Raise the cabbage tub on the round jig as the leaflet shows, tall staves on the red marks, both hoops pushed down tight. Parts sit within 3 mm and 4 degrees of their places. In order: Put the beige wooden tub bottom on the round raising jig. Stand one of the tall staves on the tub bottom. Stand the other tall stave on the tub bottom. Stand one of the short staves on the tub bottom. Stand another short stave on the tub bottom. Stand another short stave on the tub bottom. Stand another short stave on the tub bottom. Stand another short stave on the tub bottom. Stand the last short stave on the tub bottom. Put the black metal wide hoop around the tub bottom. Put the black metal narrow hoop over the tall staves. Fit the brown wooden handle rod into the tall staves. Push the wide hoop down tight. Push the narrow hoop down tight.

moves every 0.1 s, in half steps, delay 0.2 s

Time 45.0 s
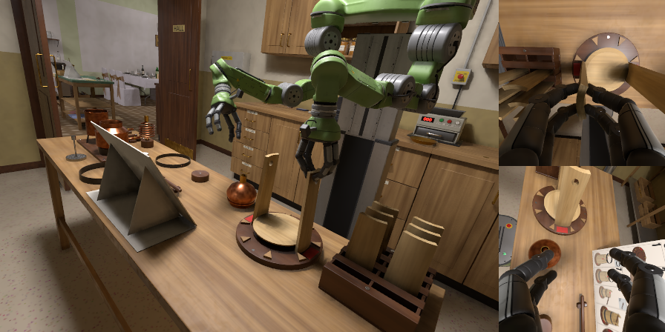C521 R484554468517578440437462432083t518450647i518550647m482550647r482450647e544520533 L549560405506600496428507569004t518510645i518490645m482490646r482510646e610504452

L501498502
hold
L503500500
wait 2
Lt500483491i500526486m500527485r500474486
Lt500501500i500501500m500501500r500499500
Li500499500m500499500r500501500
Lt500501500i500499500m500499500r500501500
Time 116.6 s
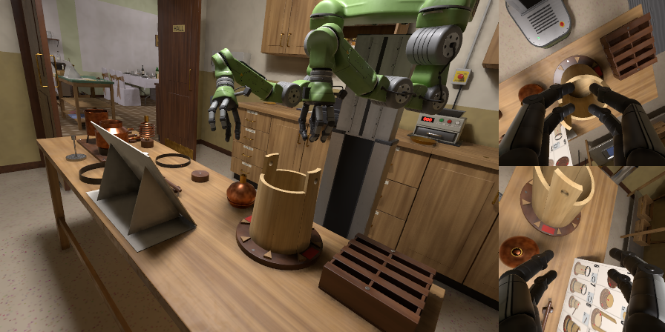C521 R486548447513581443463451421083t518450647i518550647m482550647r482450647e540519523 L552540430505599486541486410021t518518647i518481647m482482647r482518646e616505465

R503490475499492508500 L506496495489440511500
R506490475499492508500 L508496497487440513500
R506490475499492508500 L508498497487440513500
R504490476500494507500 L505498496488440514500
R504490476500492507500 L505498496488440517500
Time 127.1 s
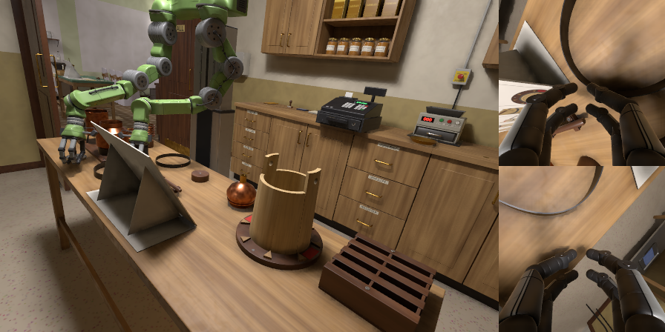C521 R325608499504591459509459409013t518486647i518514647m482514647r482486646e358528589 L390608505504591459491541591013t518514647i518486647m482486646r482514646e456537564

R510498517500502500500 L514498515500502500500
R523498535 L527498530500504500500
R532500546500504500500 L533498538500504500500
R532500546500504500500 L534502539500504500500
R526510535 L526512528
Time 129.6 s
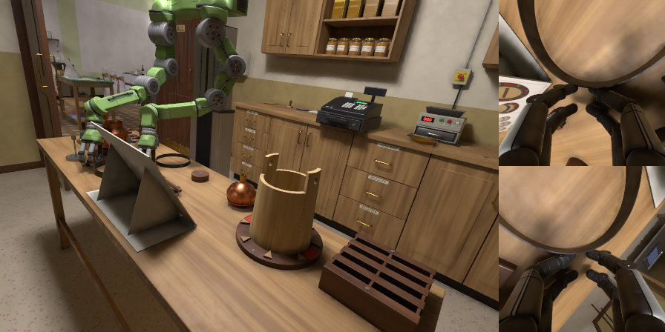C521 R336612510502591459506459409014t518484647i518514647m482514647r482486646e367533603 L395613515503591460495540591015t518517647i518486646m482486646r482514646e463536567

R506416501 L493410500t501500500
R503406500502500499500t502501500 L493400500t501499499i500498500
R506402501 L492398499t501498499
R506400501t502502499 L492398499t501497499
R506402501 L493396500e489486496
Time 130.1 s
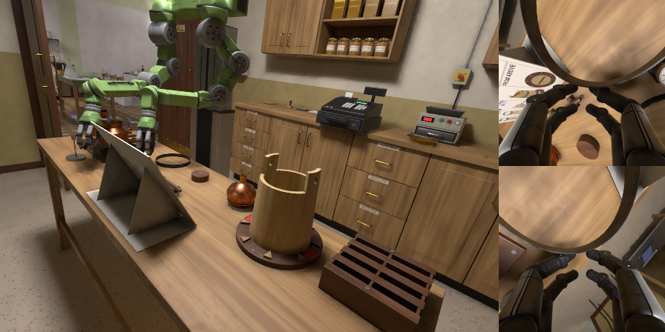C521 R336589511502591459506459409015t518484647i518515647m482514647r482486646e369527606 L395590514503591460495541591016t518517647i518485646m482486646r482514646e465531567

R506402501i500500499e498482497 L493396500e485490494
R506402501 L493398500t502498500e478490491
R507402500t501502499e497482492 L493398500e473486490
R504400499e496494491 L493396500i500501500e472476489
R501402502500502497500e493500488 L488398497500502500500t502498499e465474486
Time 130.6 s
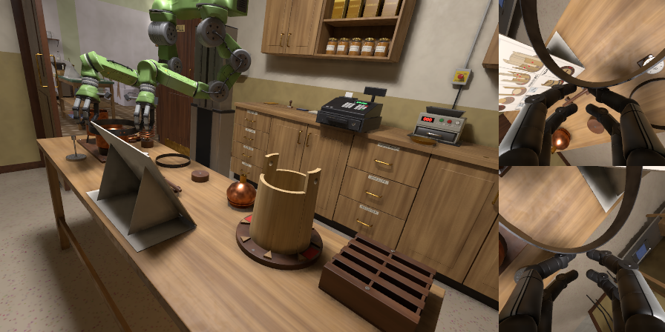C521 R336563511502591459506459409015t518485647i518515646m482514647r482486646e368521604 L395563514503591459495541591015t518515647i518484647m482486646r482514646e462527566

R491406504500508497500e491498484 L479404488500508500500e456472485
R469424508502520496500t502502500i500499500 L456422471500520503500t502497499i500502500
R447446512502532496500 L431444454500530503500
R436470518500540497500 L413468443501538502500
R434488519500542500500i500498500 L403484437500542503500
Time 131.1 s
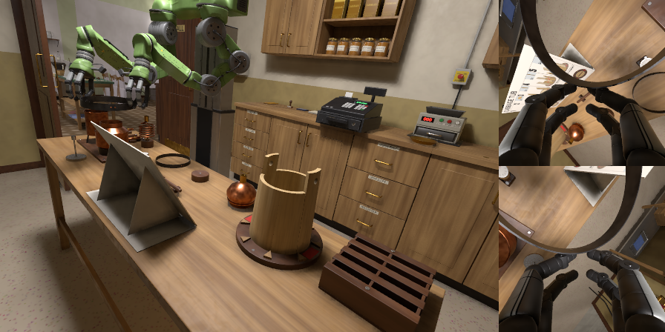C521 R328542513496591460493459409014t518486647i518516646m482514647r482486646e363518599 L387542508498591459508541591015t518515647i518484647m482486646r482514646e450521561

R438496517500542500500e494494499 L402492438501544504500i500503499e420512450
R444496515499542498500i500497500 L403492443499544506500t502497498
R458496511497536500500 L419492455499536506500
R472494506497526500500 L438492471499526506500
R490496503i500497499 L466494488499514506500
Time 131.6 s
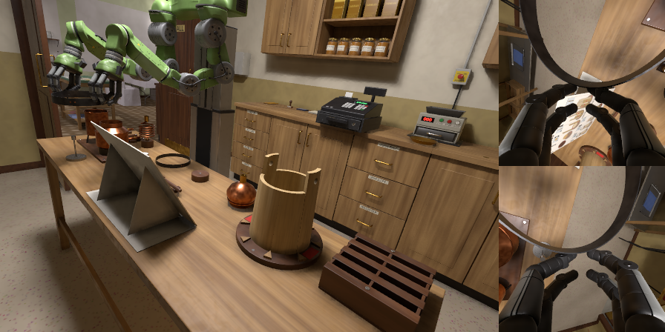C521 R310541517482592464459460418014t518485647i518515647m482514647r482486646e360516599 L362541491484592464541539582013t519514646i518485647m482486646r482514646e430522549

R504496499500504500500t502502499
R509496498
R508496497497500500500
Lt501499500
Ri500497499 L494496505
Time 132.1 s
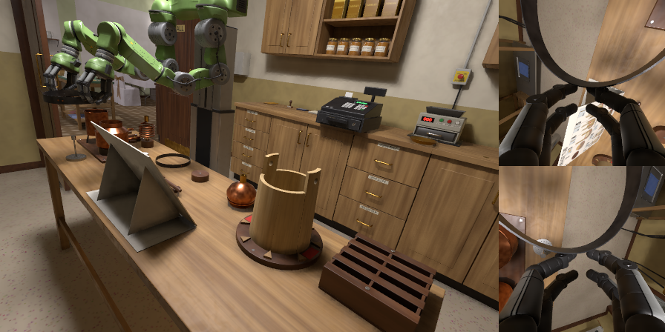C521 R308540518479592465455460420014t519485647i518515647m482514647r482486646e359515598 L359541489481592465546540579012t519514646i518486647m482486646r482514646e427522547

hold
R508496497t501502498i500497498
B499501500
B499503500
Rt501503499 B499504500
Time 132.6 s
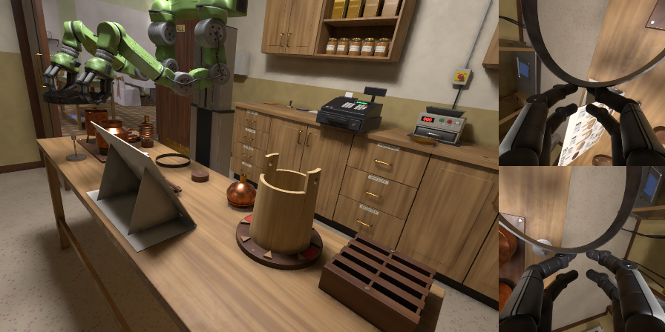C521 R308541518479591465455460420014t519485646i518514646m482514647r482486646e360515598 L358541488481592465546540579012t518514647i518486647m482486646r482514646e427522547

Rt500502499i500496499m500496498r500503499 B498504500
Rt500506498i500491497m500490496r500509497 B497505500
Rt500510496i500485494m500485493r500514494 B497506500
Rm500488495r500512495 B497506500
Rt501507498i500489496m500495498r500506498 B497507500
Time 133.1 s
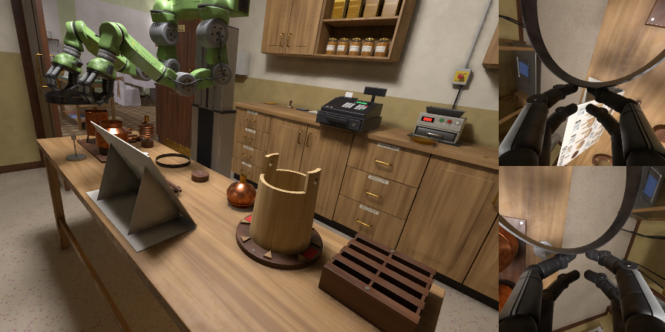C521 R310541517479591465455460421009t518487645i518512645m482506643r482493644e362515597 L361541488481591465546540579012t518514647i518486646m482486646r482514646e430522546

Rt501502500i500496499m500499500r500502500 Lt502499499i500499500 B497508500
Rt501500501i500499500m500501501r500500501 B496508500
Ri500501500m500502501r500498500 B496509500
Rt501499500i500502500m500503501r500497500 B496509500
Rt501498501i500502501m500504501r500497501 B496509500
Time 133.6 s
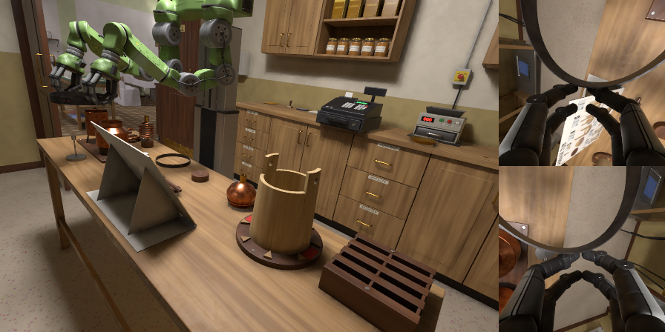C521 R315541516479591465455460421003t518490645i518508645m482507644r482492645e367515596 L366541486481591465546540579013t518515646i518486646m482486646r482514646e435522544

Ri500502501r500497501 B495509500
Ri500503501m500503501r500497501 B495510500
Rt501497501r500498501 Lt502498500 B496510500
Ri500503501m500502501r500498501 Li500499501 B496510500
B496509500
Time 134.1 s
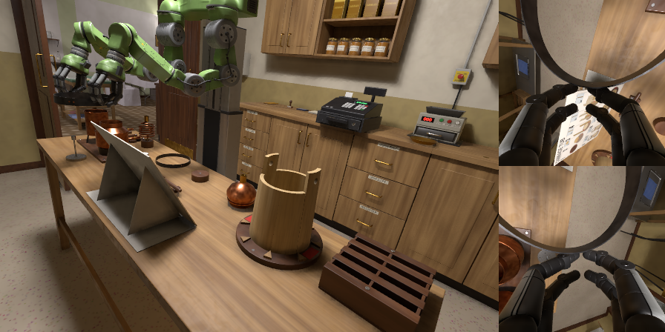C521 R320540514479591465455460421005t518489646i518510645m482511645r482488645e372515594 L371541485481591464546540579013t518515647i518486646m482486646r482514646e440522543

B496509500
B496508500
B496508500
B496508500
Lt502498499i500500499 B497507500
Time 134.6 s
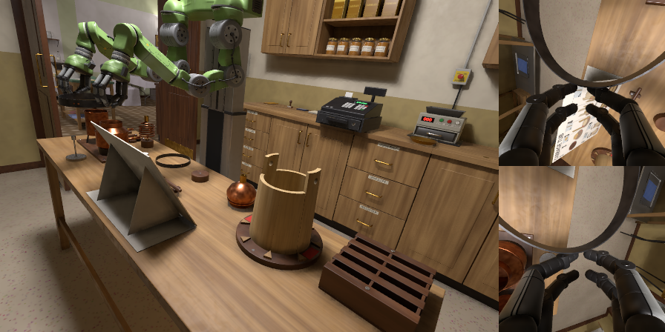C521 R326541512479591465455460421007t518488646i518511646m482512646r482488646e377515593 L376541483481591465546540579014t518515647i518485647m482486646r482514646e445522541

Rm500501500 B497506500
Ri500503500 B498505500
B498505500
Rr500499500 B498504500
Ri500502501 B499503499
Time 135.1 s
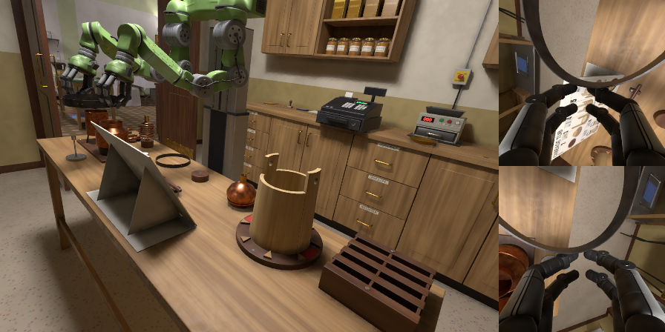C521 R329541511479591465455460421008t518488646i518511645m482513646r482487646e381515592 L380541482481591465546540579014t518514647i518485646m482486646r482514646e449522540

B499502500
hold
Lt503498498 B499502500
B497506500
B494513500
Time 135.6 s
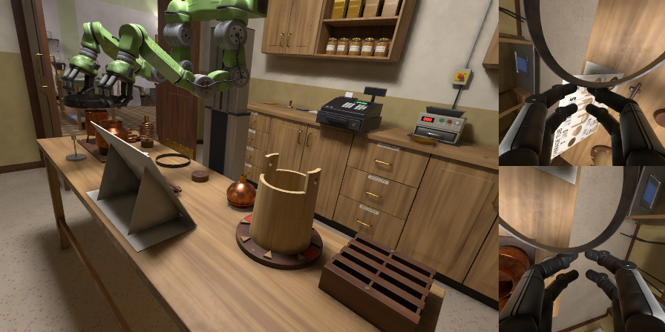C521 R330541511479591465455460421009t518488646i518512646m482513646r482487646e382515591 L381541482481591465546540579014t518515647i518485646m482486646r482514646e450522540

Lt502498499 B491520500
B488526499
B485533500
Lt501498500 B482539500
B480544500
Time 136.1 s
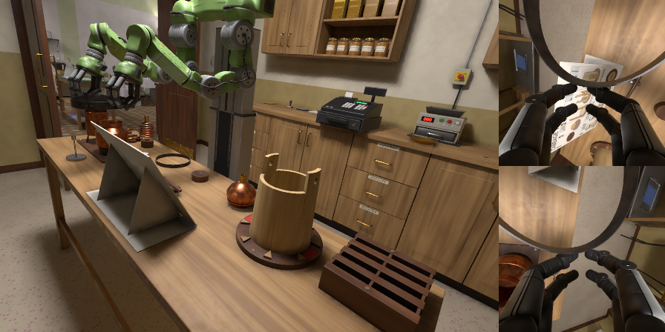C521 R342541507479591465454460421009t518488646i518512646m482513646r482487646e395515588 L393541478481591464546540579014t519515646i518485646m482486646r482514646e463522536

B478548499
B476553499
B474557500
B473559500
B471561500
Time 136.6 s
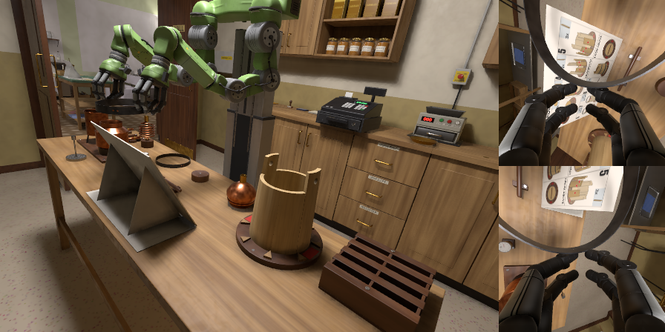C521 R371541498479591465454460421009t518488646i518512646m482513646r482487646e424515578 L422541469481591464546540579014t518515647i518485646m482486646r482514646e491522527

B470563500
B471564499
B471564499
B471563500
Lt502497499 B472562500
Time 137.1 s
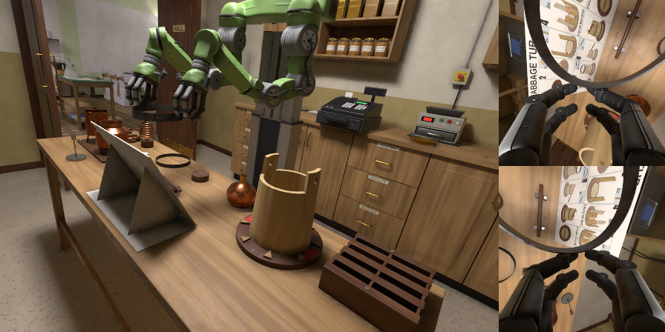C521 R408540487479591465454459421009t518488646i518512646m482513646r482487646e460515567 L459541458480591465546540579014t518515647i518485646m482486646r482514646e528522515

B473560499
B474557499
B475553500
B477548500
Lt502499499 B480543500
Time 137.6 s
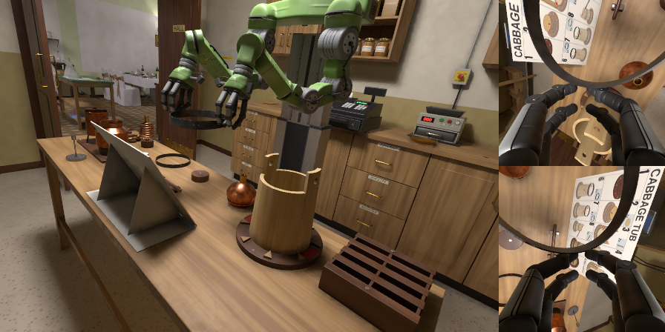C521 R442540476479591465454460421009t518488646i518512646m482513646r482487646e494515556 L493541446480591465546540579013t518514647i518485646m482486646r482514646e562522504

B482539500
B485533500
B488527500
B491521500
Lt502498500 B493514500
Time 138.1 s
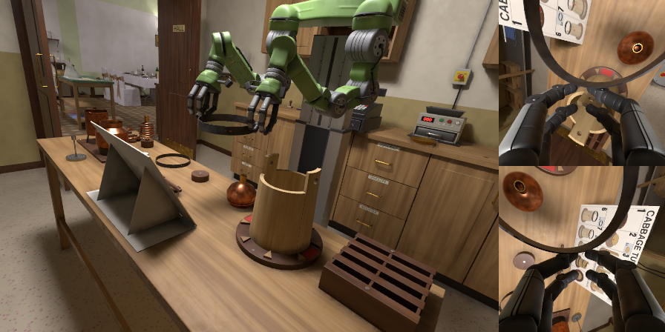C521 R464540469479591465454459421009t518488646i518512646m482513646r482487646e515515550 L514541440480591465546540579014t518515646i518485646m482486646r482514646e583522498

B497507500
hold
hold
hold
hold
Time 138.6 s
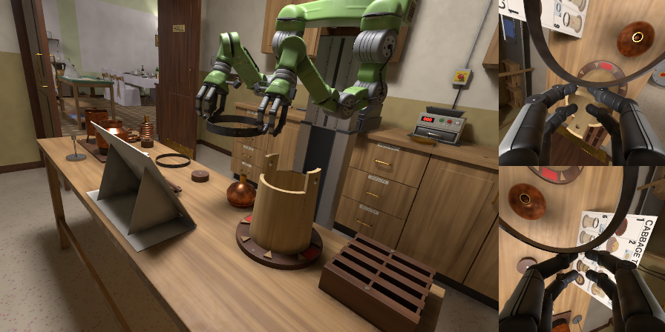C521 R467541468479591465454460421009t518488646i518512646m482513646r482487646e519515548 L518541439481592465546540579014t518515647i518485646m482486646r482514646e587522496

hold
R515494494 L502494503
R527496482 L516494491
R543498467 L529496476
R561498451 L547496459t502498498
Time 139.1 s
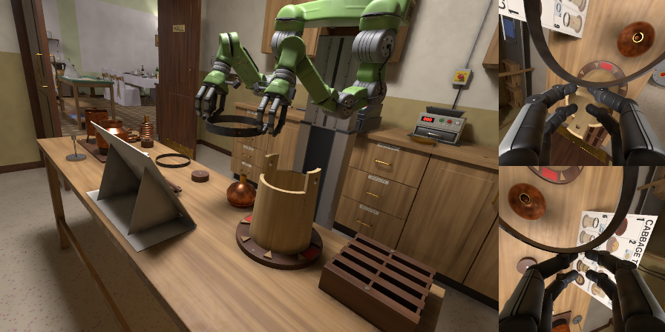C521 R469540467479591465454459421009t518488646i518512646m482513646r482487646e520515548 L519541437480591465546540579014t518515647i518485646m482486646r482514646e588522496

R575498441499500498500 L561496449500502503500
R582496436 L568496444
R583496437 L569496443
R583494437497500500500 L569496443501500502500
R581496439 L568494444t501499500i500501500m500501500r500499500
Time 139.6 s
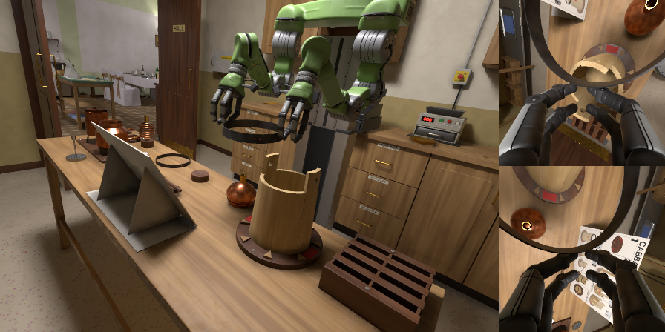C521 R486541453479592466454460421009t518488646i518512646m482513646r482487646e525513541 L537541423480591465547541578014t518515646i518485646m482486646r482514646e595523493

R580496437499502498500 L568494444t500496499i500506498m500506498r500494498e515504474
R579498438 L566498445t500493497i500511496m500511496r500489496
R573504445 L558506451498502501500t500492497i500511496m500510496r500489496
R562512456 L547512459t501495498i500506498m500504498r500496498
R539522475 L527522480t501498500i500502500m500499501r500501501
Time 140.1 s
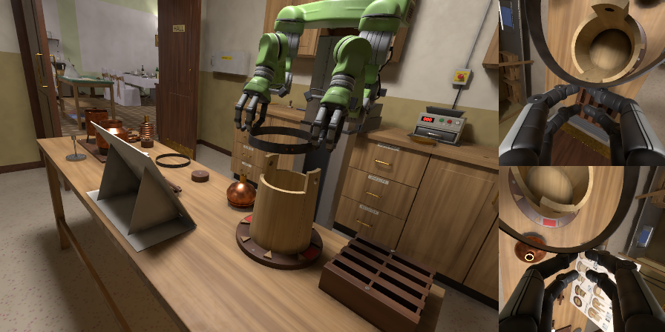C521 R505541437478592467453460421010t518487646i518512646m482513646r482487646e532509530 L556542407479592465548540578005t517512645i518491644m482494644r482507644e599524487

R517526492 L506526498t501499500i500500501m500497501r500502501
R507514500 L495516506t501500500i500499500m500497501r500503501
R504502502 Li500498500m500497501r500503501
Lt501500500m500497501r500503501
Li500498501m500497501r500503501
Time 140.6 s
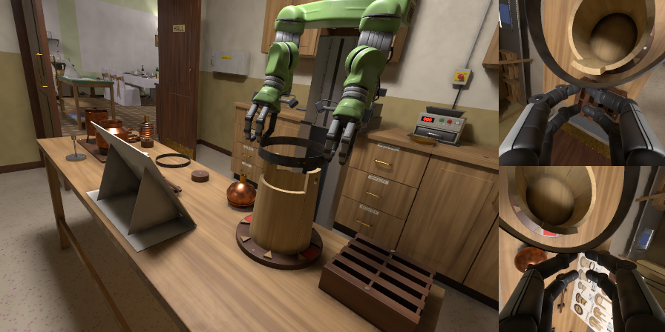C521 R510547434478592466453460421010t518487646i518512646m482513646r482487646e533511529 L560547403480591465548540578006t517512646i518490645m482491645r482509645e601527487

R508496497 Lt501501500i500498501
hold
R507498500 L495498506i500498501
R509506498 L499510506502500503500m500499500
R512516496 L502526503502500506500i500497501
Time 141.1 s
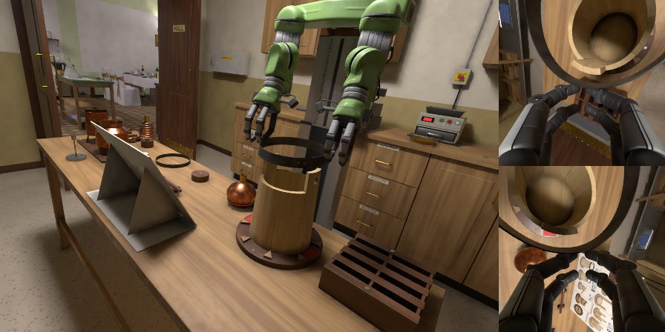C521 R510547434478592466453460421010t518487646i518512646m482513646r482487646e533511529 L560547403480591465548541578008t517513646i518489645m482488646r482512646e601527487

R512526496496498498500 L501534502504502509500r500501500
R510534497495496494500 L500536500507504512500
R506538498492492486500 L498540501508508517500
R503540498487490480500 L497542502510510520500
R502542499485488476500 L495542504512512523500t501499500i500501500m500501500r500499500
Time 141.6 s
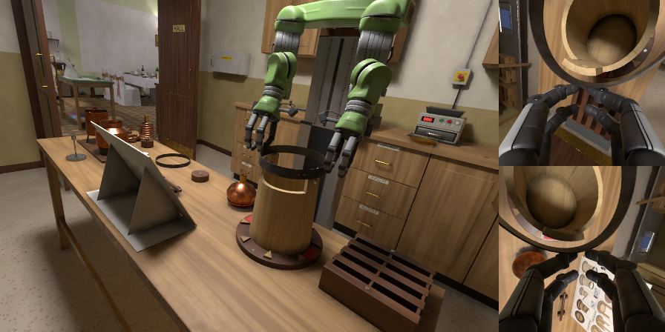C521 R511555433483592463454460421010t518487646i518513646m482513646r482487646e533515531 L561557402471591471547540579010t517514646i518488646m482487646r482513646e604530488

R502542499484488475500 L495544504514512525500m500502500r500498500
R502542499484488475500 L495544504514512525500t502498500
R504544499483488478500 L496544501514512525500t502499500m500501500
R505540496484490479500 L494542502511510522500r500501500
R505540496487492482500 L492542503509508518500t502500500i500500499m500499500
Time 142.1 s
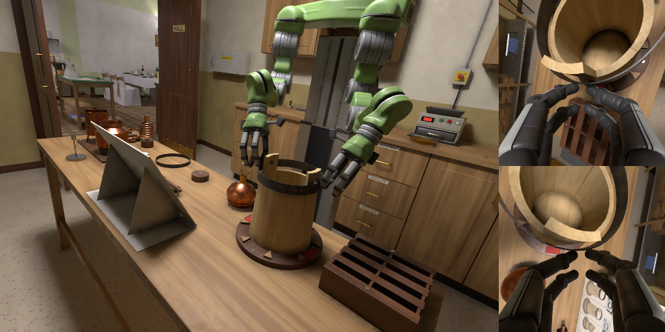C521 R510568433507587452454460421010t517487646i518513646m482513646r482487646e528522537 L561570402450586486547540578009t516513646i518488646m482489646r482511646e607533485

R506544498492494489500 L492546506507504512500
R509548498495498494500 L493550508i500499500
R509550498 L493552508m500499500
R508550497 L493552508500500503500
R508544497 L492546506
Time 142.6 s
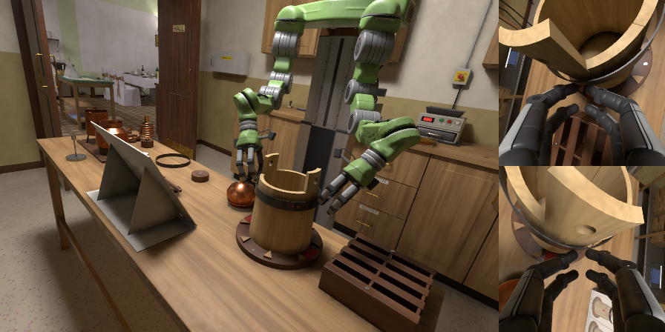C521 R510582433516584448454460421010t517487646i518513646m482513646r482487646e526527538 L561583402443582492547540579009t516513646i518487646m482488646r482512646e608535483

R509538496 L492542506r500501500
R508532497 L492536509
R508526497 L492528509
R508512497 L493516508
hold
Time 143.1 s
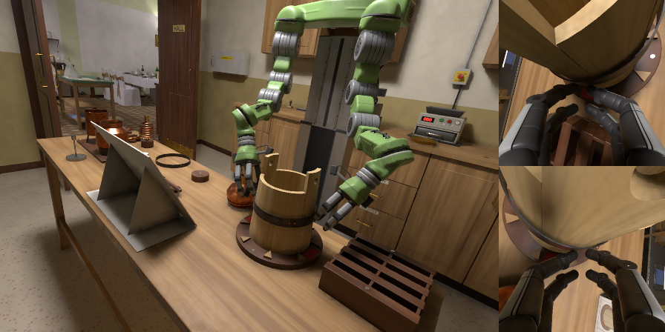C521 R510593432516584448454460421010t517487646i518513646m482513646r482487646e525529538 L561594402442581492547541578010t516513646i518487646m482487646r482513646e609538483

hold
Lm500499500
R508496497
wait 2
R506506498498500497500 L490508507i500501500m500501500r500499500
R506518498 L490516510500500500500
R506524498498500497500 L490520510499500498500
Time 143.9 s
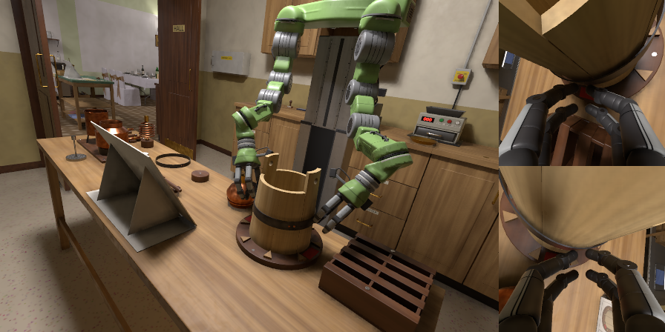C521 R510594432516584448454459421010t517487646i518513646m482513646r482487646e525530538 L561595401442581492547541578010t516513646i518487646m482487646r482513646e609538483

R506526498496500495500 L490522507499500498500
R508528497495500494500 L492522509499500498500
R508528497 L492520509498500497500i500500501
R508522497495500496500 L492518509
R509518498 L492516509499498498500m500499500r500501500
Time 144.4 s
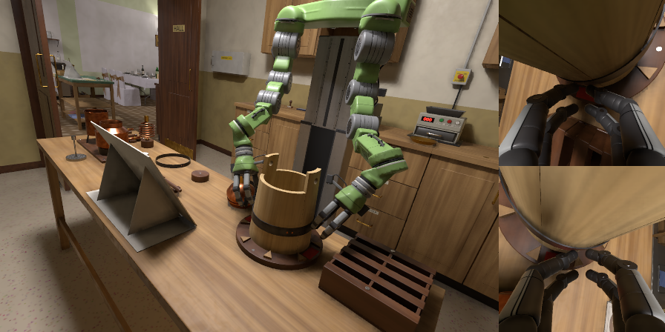C521 R510602433519582446453460422010t517487646i518513646m482513646r482487646e524531537 L561601402445583491548541577009t516513646i518488646m482488646r482512646e608539483

R509512498498500497500 L492514509
R508510497498500497500 L492512509500500500500
R508512497498500497500 L492510509
R508510497 L492510509500500500500
R508508497i500498500m500499500r500501500
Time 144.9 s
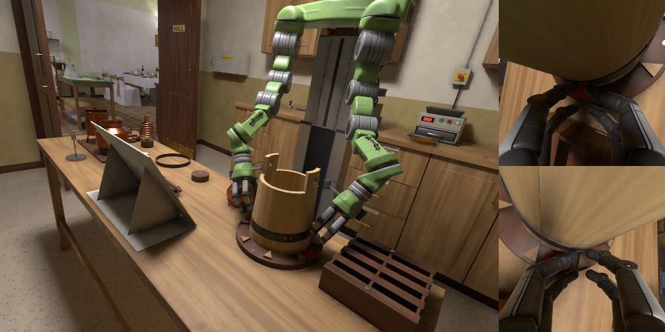C521 R510607433521581445452459422010t517488646i518514646m482513646r482487646e523532536 L561604402446584489548541577010t516512646i518487647m482487646r482513646e608540483

Rt501499501m500498500r500502500 L492508509t502502501
hold
Rm500499500r500501500
Rt501498501
Ri500499500m500501500r500499500
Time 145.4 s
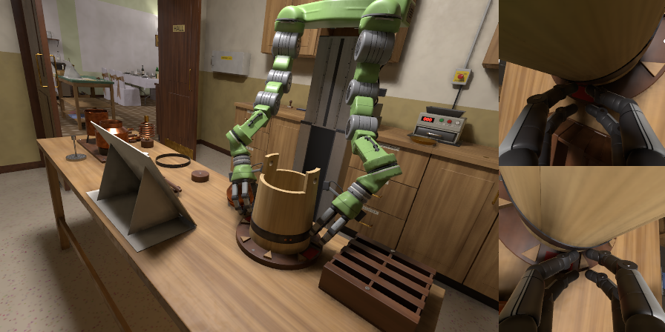C521 R510608433521581445452459422009t517489645i518513646m482512646r482488646e523532536 L561605402446584489548541577010t516512646i518487647m482487646r482513646e608540484

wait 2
Rm500501500 L492506509
R509500496500500500500 L492510509
R509502496501500502500 L492510509502502503500
Ri500500501 L493510510
Ri500500501 L493508510
Ri500501500 L492504509501500502500
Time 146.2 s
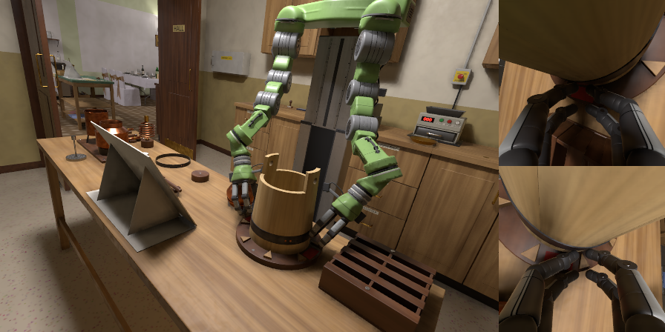C521 R510608433520581445452460422009t517489645i518513646m482513646r482487646e523532535 L561606401445583490548541577010t517512646i518487647m482487646r482513646e608540483

Ri500501500
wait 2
R506498498 L495500506502500499500
R503498500498500497500 L498496504500500497500
R501498502 L501496504
R498498504t501497501 L504496502i500499499
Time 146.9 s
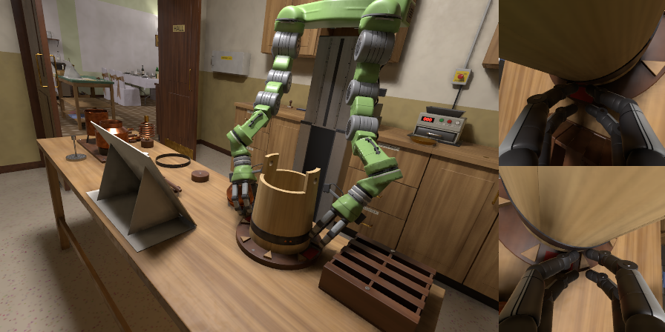C521 R510608433520581445452460422009t517489645i518514646m482513646r482487646e523532535 L561607401446584490549540578009t517512646i518487647m482487646r482513646e608540483

R496498505t501496502m500501501r500498501 L507496500t501502501i500498500m500499501r500501501
R492498506 L509496498
R489498508r500498500 L509498496
R489498508 L509498496
R490498507t500501500 L508496497
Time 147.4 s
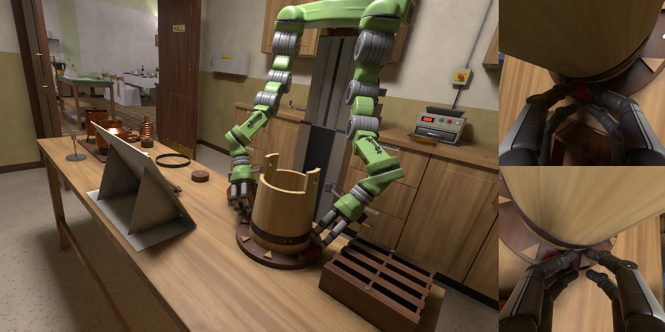C521 R509608433521581445451460422013t518485647i518514646m482514647r482486647e522532536 L563606401446584490549540577013t518515647i518486646m482486647r482514647e608540482

R492498506 L506498498
L504498499
hold
hold
hold
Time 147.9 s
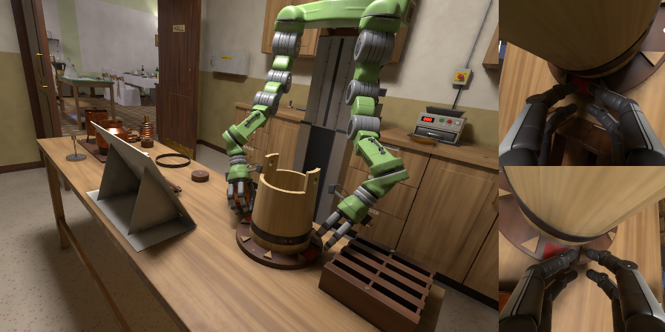C521 R507608435521581445451460422012t518486647i518514646m482514647r482485646e522532537 L564606400446584490549540578013t518515647i518486647m482486647r482514647e609540481

hold
hold
R501498504 L499498506
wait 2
R500498503
hold
R498494504 L501494502
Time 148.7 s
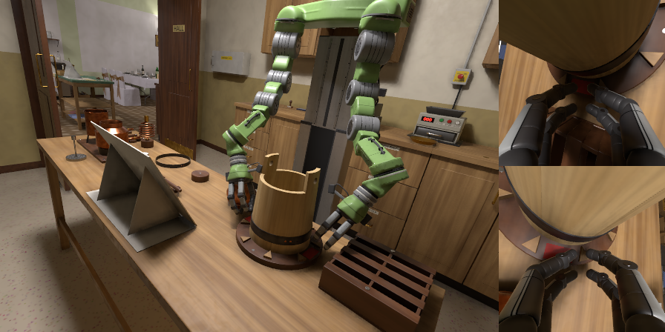C521 R507608435521581445451460422012t518486647i518514646m482514647r482485646e522533537 L564606400446584490549540577013t518515647i518486647m482486647r482514647e609540482

R493476508 L506474498
R488456511 L511450494
R487430512501502502500 L510424487501504502500
R487408512501504502500 L507402482502506503500
R487398512501506502500 L504392482502506503500
R487396510502506503500 L501390482501506502500e499470466
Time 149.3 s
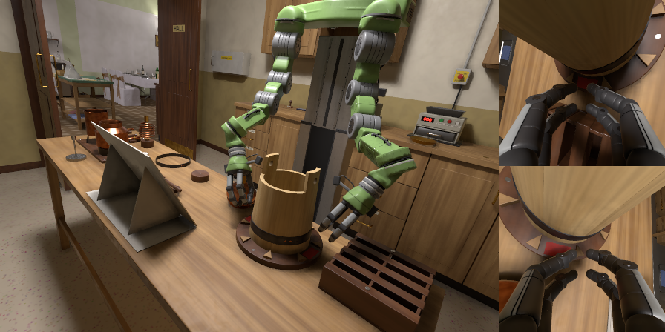C521 R504596436520581445451459423012t518486647i518514646m482514647r482485646e523531541 L566593397445583491550541577013t518515647i518486647m482486647r482514647e609536479

R489394508504508505500 L494388479496506498500
R492392509505510506500 L489384478492504493500
R498388504509516516500e510470487 L478382481484500485500
R503382500516524525500e518462471 L468380484475496476500
R507378500520530533500 L458382494471494474500e461474495
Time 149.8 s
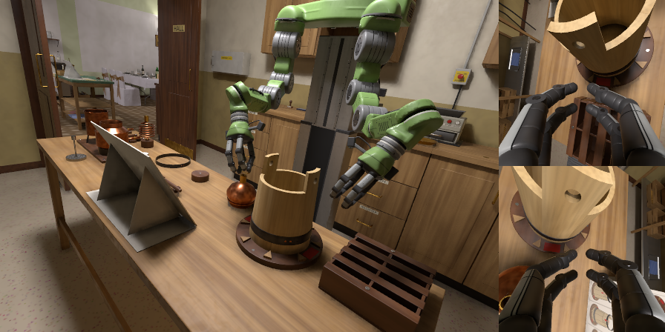C521 R501568439511583446447459426012t518486647i518514646m482514647r482485646e525524543 L565563391448585490554542573013t518515647i518486647m482486647r482514647e607526473

R504382505521532534500e516470471 L449390506470494477500e458480501
R482400526517530532500 L435420537477496482500e460490523
R459422551513524528500 L422452569483498490500
R439458576506514518500 L417482590490498497500
R427490593500504510500 L417498600495498504500
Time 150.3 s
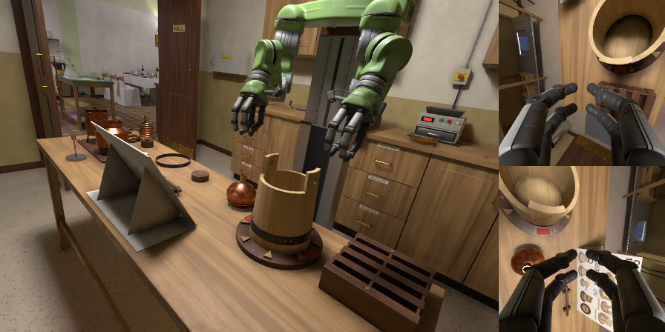C521 R498538442473588461441453435012t518486647i518514646m482514647r482485646e530515536 L551536394466588466560548565013t518515647i518486647m482486647r482514647e597522478

R422506596496500505500 L419506601496500505500
R423510593498500504500 L421508597498500504500
R430508583498500504500 L427508590498500504500
R440508573498500504500e497506552 L436508578498500504500e486518531
R457506555 L453506561e487516520
